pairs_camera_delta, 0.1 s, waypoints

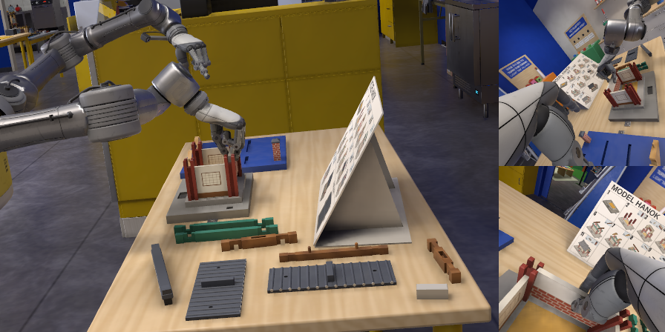R -41 -25 1718, 13 92 37, 99 -9 -11, 0, tips 17 40 134, 18 57 136, 7 49 68, -11 47 60. L -153 -252 2024, 27 96 4, -55 11 83, 68, tips 9 7 134, 16 -109 135, 7 -47 80, -11 -44 71. Base. Camera 536, -11 -96 -27

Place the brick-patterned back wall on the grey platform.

R: position x=+2 y=+16 z=+5 rotation rx=+0.1 ry=+0.0 rz=-0.1 thumb thumb_x=+3 thumb_y=+30 thumb_z=-14 index index_x=+6 index_y=-31 index_z=-17 middle middle_x=+0 middle_y=-1 middle_z=+1 ring ring_x=+0 ring_y=-1 ring_z=+0 | L: position x=+0 y=+0 z=+1 rotation rx=-0.4 ry=+0.0 rz=-0.2 grip=+1 thumb thumb_x=+1 thumb_y=+0 thumb_z=+0 index index_x=+0 index_y=+0 index_z=+0 middle middle_x=+0 middle_y=+0 middle_z=+0 ring ring_x=+0 ring_y=+0 ring_z=+0 | base forward=+0 left=+0 turn_left=+0.0
